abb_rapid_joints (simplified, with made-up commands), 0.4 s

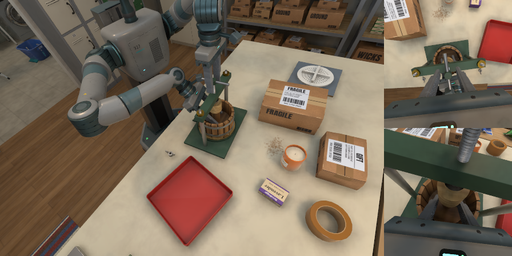R joints 98 33 -97 123 -125 69 -107, 636 -36 76, 58 28 -76, 43 -90 0, 57. L joints 127 3 -112 67 131 -89 74, 632 -39 264, 0 0 -100, 30 -95 0, 51. Torso joints 608. Base. Camera 1027 -435 731, -52 34 -78, 68 71 -14
T_ROB_R: MoveAbsJ [97.6,32.6,-97.1,122.6,-124.7,68.7,-106.8], v10, fine, tool0;
T_ROB_R: g_MoveTo 56.5;
T_ROB_L: MoveAbsJ [126.8,2.9,-111.7,67.3,130.9,-88.9,74.2], v10, fine, tool0;
T_ROB_L: g_MoveTo 50.5;
Set_torso [607.8];
Set_base [0.0,0.0,0.0];

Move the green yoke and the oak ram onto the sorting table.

T_ROB_R: MoveAbsJ [97.6,32.6,-97.1,122.7,-124.6,68.8,-106.8], v10, fine, tool0;
T_ROB_R: g_MoveTo 0.0;
T_ROB_L: MoveAbsJ [126.8,2.9,-111.7,67.3,130.9,-89.0,74.2], v10, fine, tool0;
T_ROB_L: g_MoveTo 2.1;
